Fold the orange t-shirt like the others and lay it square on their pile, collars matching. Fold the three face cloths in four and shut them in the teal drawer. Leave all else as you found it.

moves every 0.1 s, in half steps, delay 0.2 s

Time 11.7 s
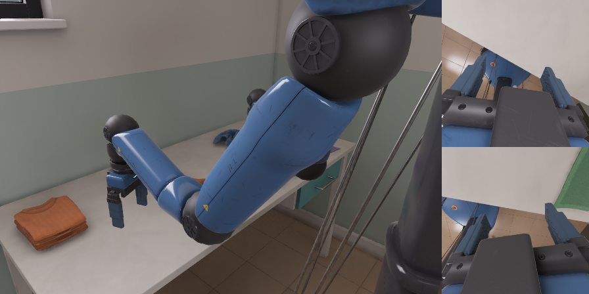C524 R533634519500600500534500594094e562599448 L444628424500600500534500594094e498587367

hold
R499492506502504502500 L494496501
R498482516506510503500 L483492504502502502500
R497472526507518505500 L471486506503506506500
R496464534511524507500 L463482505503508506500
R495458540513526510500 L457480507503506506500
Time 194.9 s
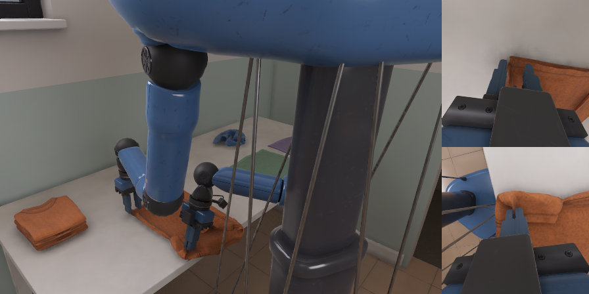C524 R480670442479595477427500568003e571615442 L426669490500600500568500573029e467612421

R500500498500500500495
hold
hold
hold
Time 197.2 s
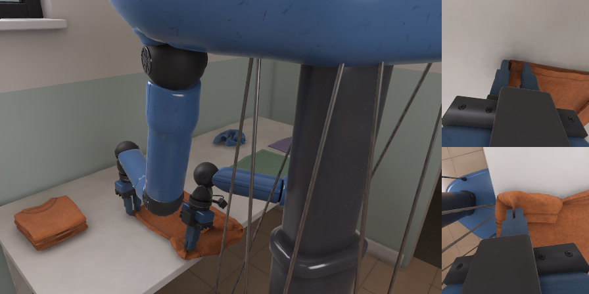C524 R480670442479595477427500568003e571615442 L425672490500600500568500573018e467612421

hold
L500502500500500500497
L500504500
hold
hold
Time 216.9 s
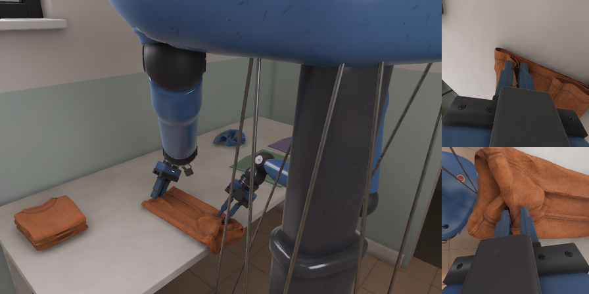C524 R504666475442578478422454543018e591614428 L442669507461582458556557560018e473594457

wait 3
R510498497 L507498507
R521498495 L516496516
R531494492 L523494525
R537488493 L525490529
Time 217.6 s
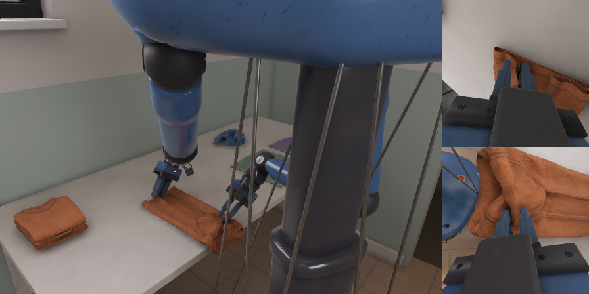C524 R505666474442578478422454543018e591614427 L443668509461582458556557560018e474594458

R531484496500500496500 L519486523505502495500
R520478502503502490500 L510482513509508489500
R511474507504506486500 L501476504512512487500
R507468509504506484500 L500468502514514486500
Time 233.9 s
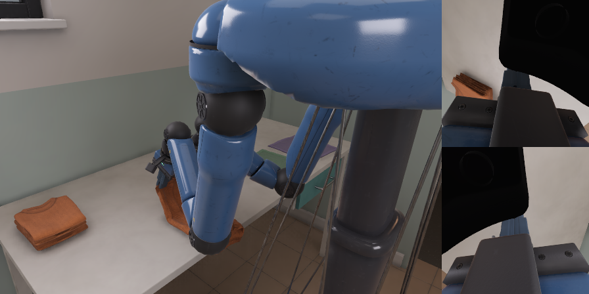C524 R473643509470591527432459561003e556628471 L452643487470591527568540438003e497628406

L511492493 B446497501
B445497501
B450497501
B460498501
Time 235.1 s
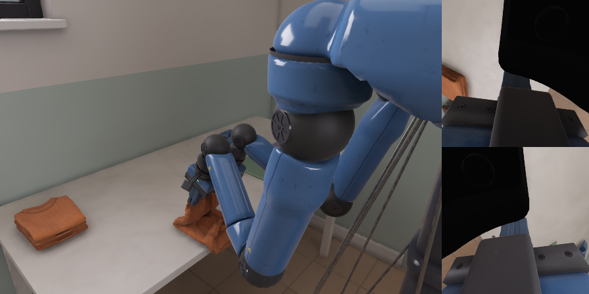C524 R501643486470591527432460561003e585628447 L481643464470592527568540439003e526628383

hold
hold
hold
hold
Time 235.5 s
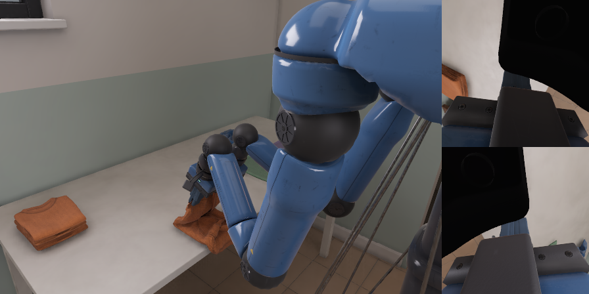C524 R502642485470591527432459561003e585628447 L482643463470591527568541439003e526628382

hold
R507502495504500502500 L507502495504500502500
R511508491505500507500 L511508491505500507500
R516512486507500511500 L516512486507500509500
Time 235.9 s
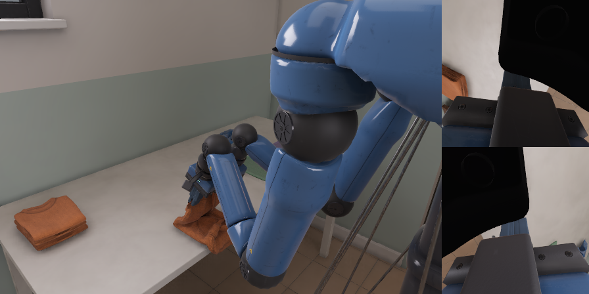C524 R501643485470591527432459561003e585628447 L481643463470591527568541439003e526628382

R520514482511500511500 L520514482511500511500
R522516483511500511500 L520516482512500514500
R520518482510500513500 L518518482510500513500
R518520484511500511500 L518520484509500511500
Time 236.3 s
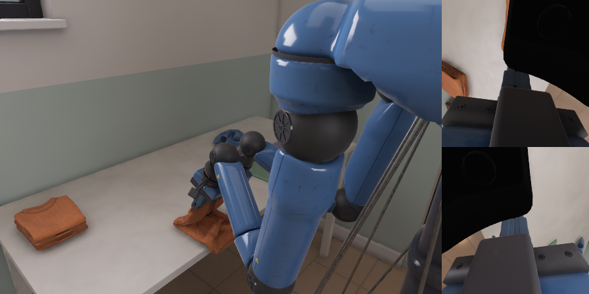C524 R505645483464587533435451558003e594630443 L485645460464588533565548441003e530630374

R518522486509500511500 L518522486509500509500
R516524486507500509500 L518524486509500509500
R516526486507500509500 L518526486509500509500
R516526486509500509500 L516526486509500509500
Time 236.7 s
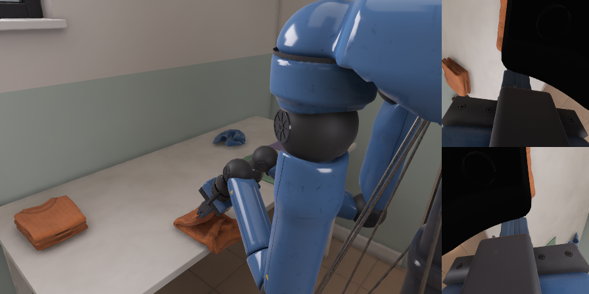C524 R509650479457581539440441554003e607631440 L489650457457581539560558446003e534631362

R516526486509500509500 L516526486507500509500
R516526486507500509500 L514526486507500509500
R516526488507500509500 L514526488509500509500
R514526488509500509500 L514528488509500509500
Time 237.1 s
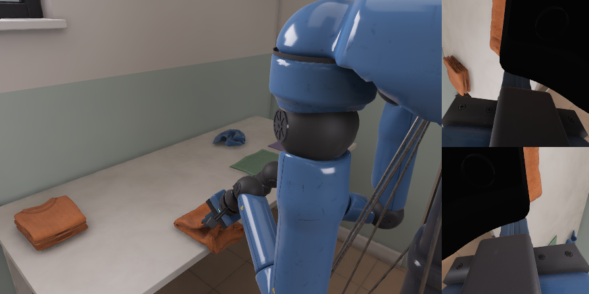C524 R512656476451575544444434550003e618631438 L492656454451575544556566450003e537631352

R513526490509500509500 L514526488507500509500
R511522491505500509500 L511522491505500507500
R507514493503500504500 L507514495505500505500
R502508496502500502500
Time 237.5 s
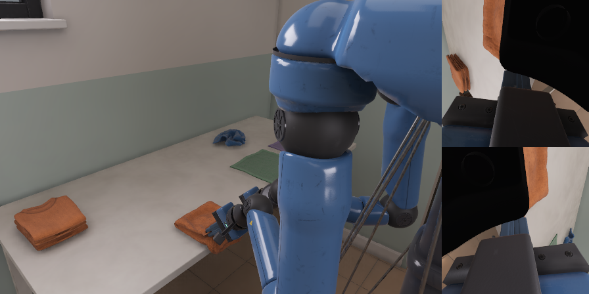C524 R516662473446569549449428546003e626629438 L495662451446569548551572454003e537630344

L500502498
L500500500
hold
hold
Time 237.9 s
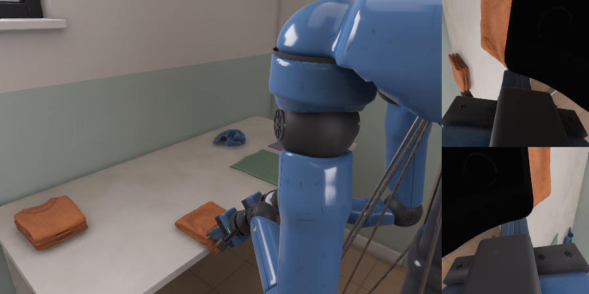C524 R516664472445567550451426545003e629629439 L496664450445567550550574456003e537629341

hold
R502500498502500500500 L502500498502500502500
R504500497504500502500 L504500497501500504500
R507502495505500505500 L507502493503502504500
R509502493505500507500 L509502491505502507500
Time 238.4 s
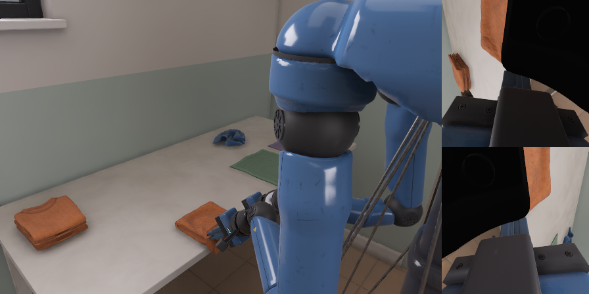C524 R516664472445567550451425545003e629629439 L496664450444566550549575456003e537629341

R509502493503500504500 L507502493
R506502497504500502513 L504502497504500502512
hold
R500500500
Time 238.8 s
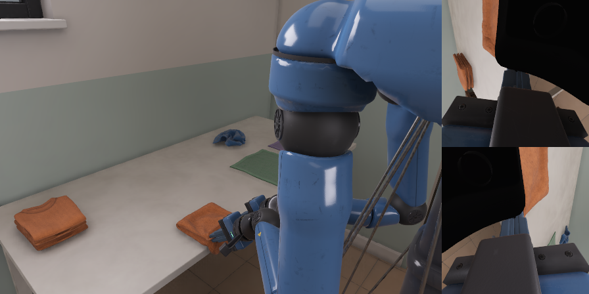C524 R518664471442563552453422542003e632628440 L498664448442563552546578457003e537629338

hold
hold
hold
hold
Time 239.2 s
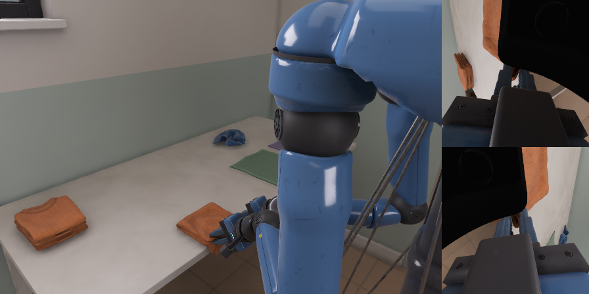C524 R518664471442562553454421541016e632628440 L498664448442562553546579458015e536628337

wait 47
B495500500
B483499500
B468498500
B456497500
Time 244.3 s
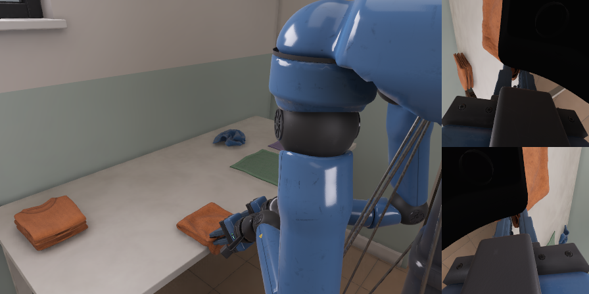C524 R519665470442562553454422541016e633628439 L499665448442562553546578458015e537628337

B453497499
L507494495500500502500 B458497499
B472498500
B489499500
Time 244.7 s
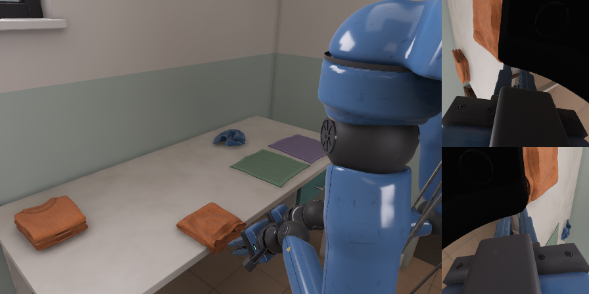C524 R535664458442562553454421541016e646628429 L515664435442562553545579458015e550628326

hold
hold
hold
hold
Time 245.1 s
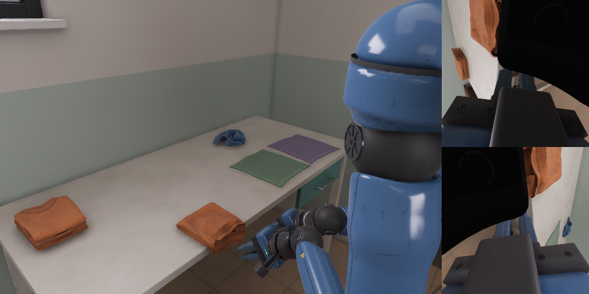C524 R538664455442562553454421541016e653628424 L518664433442562553545579458015e556628321

hold
hold
hold
hold
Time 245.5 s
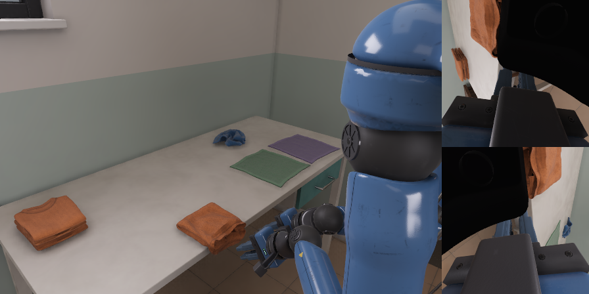C524 R539664455442562553454421541016e652628424 L518664432442562553545579458015e556628322

hold
R498502502503500504508 L498502502503500504509
R496506501509500509524 L496506501509500509525
R494510503512500514500 L494510503512500514500
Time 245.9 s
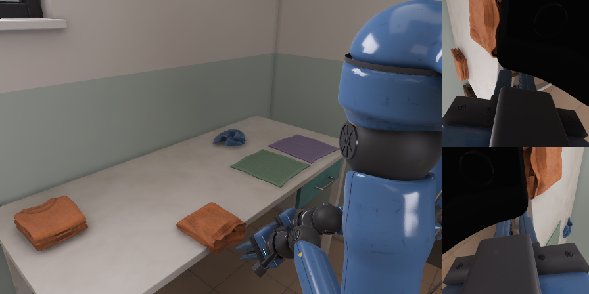C524 R538664455442561553454421541016e652628424 L518664433442561553545579458015e556628322

R489512505514500516531 L489512507514500516540
R487512506514500518500 L489512507516500518500
R487512504514500518518 L489512507516498518540
R489512505516500518500 L491512507516498516527
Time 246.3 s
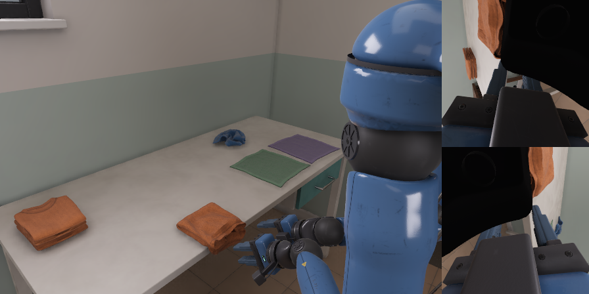C524 R536667456436549559463413533055e653628425 L516667434436549559536587467037e556628320

R489512505516500518518 L491512505516500516529
R489512505516500518500 L491512505516500518500
R490512503514498518509 L491512507514500518509
R492510503510498513500 L493510505510500513500
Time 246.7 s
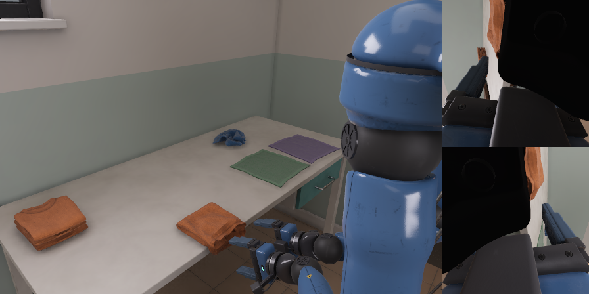C524 R534670457430533564476406522087e652628426 L514670435430533563524594478087e555628321

R494506501509500509500 L496506501509500509500
L498502502
hold
hold
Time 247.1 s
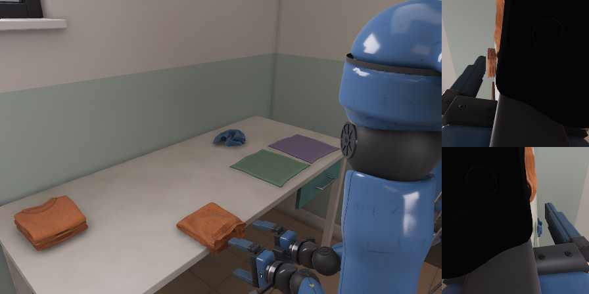C524 R532672458427521565484402514094e648629426 L513672436427521566515598486094e555629324

hold
R498502504502500502500 L498502504502500502500
R493506507503500506500 L493506507503500504500
R486508512505500509500 L489506511505500507500
R484508514507500509500 L488508515507500509500
